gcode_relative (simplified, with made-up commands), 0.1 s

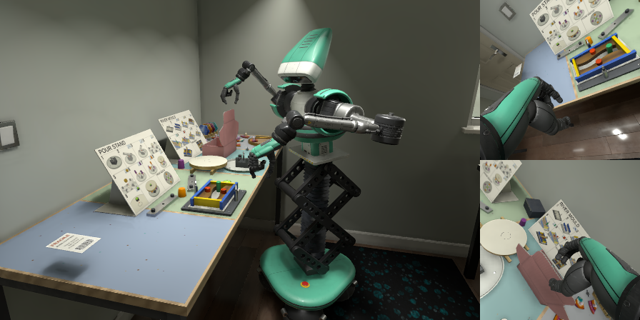R 322 -413 325, 0 1 -100, 99 -17 0, 40, tips 15 19 124, 24 74 125, 6 74 125, -10 40 66, -21 39 59. L 446 415 174, 0 -2 -100, -94 34 0, 19, tips 15 -23 124, 15 -71 126, 6 -43 74, -10 -40 66, -21 -39 59. Base. Camera 824 1403 546, -28 -91 -29, -96 29 0

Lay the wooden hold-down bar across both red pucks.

T1 G91 G1 X-14.8 Y-24.1 Z-3.0 A-0.3 B0.1 C-5.3 S39.8
T2 G91 G1 X0.0 Y0.0 Z0.0 A0.0 B0.0 C0.0 S19.3
